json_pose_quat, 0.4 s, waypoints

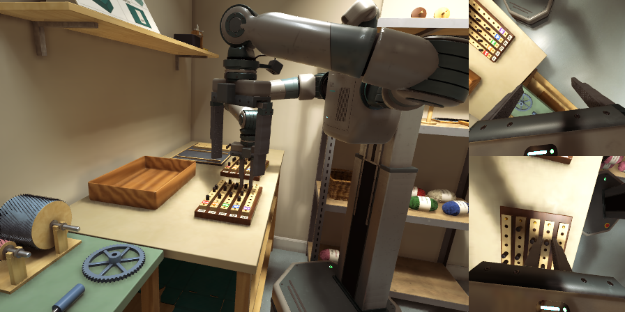R 473 5 833, 0 0 -100, -92 38 0, 25. L 603 460 1065, 0 -1 -100, -50 87 0, 128. Base. Camera 708 1022 1229, -17 -95 -26, -99 16 5
{"right": {"position": [0.473, 0.005, 0.833], "rotation": [0.002, 0.555, -0.832, 0.000], "gripper": 0.025}, "left": {"position": [0.603, 0.460, 1.065], "rotation": [0.002, 0.260, -0.966, 0.002], "gripper": 0.128}, "base": [0.000, 0.000, 0.000]}

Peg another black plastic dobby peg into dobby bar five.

{"right": {"position": [0.473, 0.002, 0.860]}, "left": {"rotation": [0.001, 0.260, -0.966, 0.002]}}
